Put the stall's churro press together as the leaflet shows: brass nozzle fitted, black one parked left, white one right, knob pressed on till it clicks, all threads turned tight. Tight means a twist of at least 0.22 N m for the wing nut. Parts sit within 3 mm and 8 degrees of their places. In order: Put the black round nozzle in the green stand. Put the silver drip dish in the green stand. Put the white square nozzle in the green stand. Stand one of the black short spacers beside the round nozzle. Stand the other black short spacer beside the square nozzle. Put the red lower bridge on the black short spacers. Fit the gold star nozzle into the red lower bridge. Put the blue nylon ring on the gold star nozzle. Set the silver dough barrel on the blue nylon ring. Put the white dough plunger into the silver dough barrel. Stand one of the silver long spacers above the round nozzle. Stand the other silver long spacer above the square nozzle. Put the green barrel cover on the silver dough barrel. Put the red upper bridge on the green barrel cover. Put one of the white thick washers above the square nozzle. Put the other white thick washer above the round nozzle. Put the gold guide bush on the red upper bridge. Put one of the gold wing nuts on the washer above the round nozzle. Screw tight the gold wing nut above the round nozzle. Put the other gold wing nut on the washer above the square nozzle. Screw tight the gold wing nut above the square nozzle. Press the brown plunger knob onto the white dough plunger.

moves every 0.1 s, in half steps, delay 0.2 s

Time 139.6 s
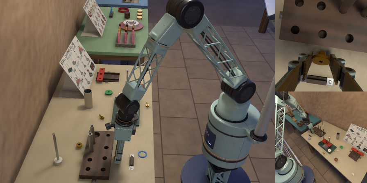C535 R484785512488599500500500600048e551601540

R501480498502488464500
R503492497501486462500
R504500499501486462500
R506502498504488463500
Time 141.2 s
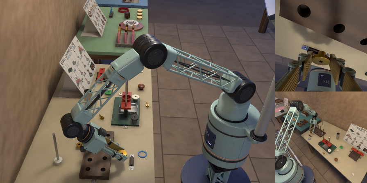C535 R488784511566572523467500594048e515648528

R500522500
R500516500
R500508500500500500500
R500502500
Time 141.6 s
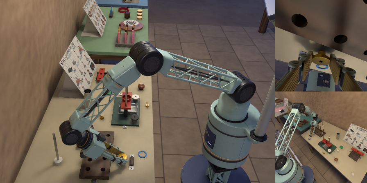C535 R488789512567571524466500594048e513652527

hold
hold
R500500500500500500516
hold
hold
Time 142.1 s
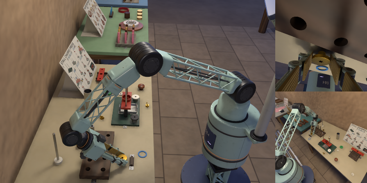C535 R488790512566571524466500594048e513652527

hold
R500494500
R500482500
R500462500
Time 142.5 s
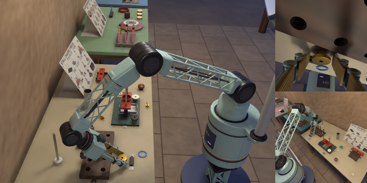C535 R488790512567571524466500594064e513652527

R500442500499500502500
R500436500497498509506
R502446501493498519500
R502464501490498528500
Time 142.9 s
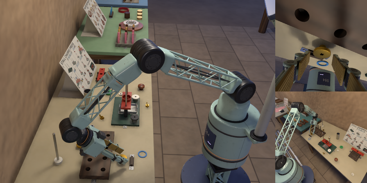C535 R488783512566571524466500594064e515647528

R502480501488496535500
R502490499486496538500
R504494499484496538500
R502494501484496538500
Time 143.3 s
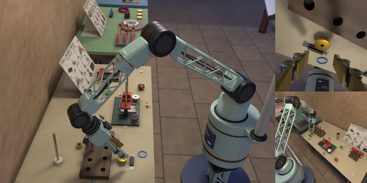C535 R488775512549585519464500593070e530623533

R502492501484496538500
R502494501484498538500
R502494501486498536500
R502494501488498531500
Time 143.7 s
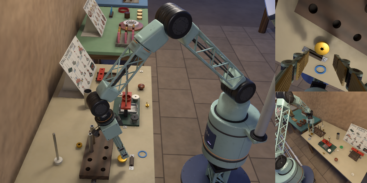C535 R489774512525596510462500592070e545606539

R502494499489498526500
R502496499491498519500
R500498500495498512500
R500500500497500505500
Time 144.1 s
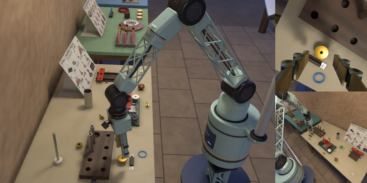C535 R490774512506600503461500592070e553598542

R500500500499500502500
hold
hold
R501510502
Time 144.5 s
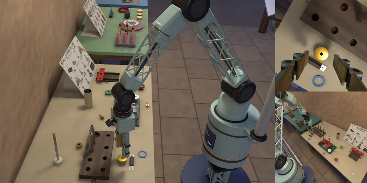C535 R490773512500600500460500592070e556596543

R501520502
R500536500
R500544500
R500544500
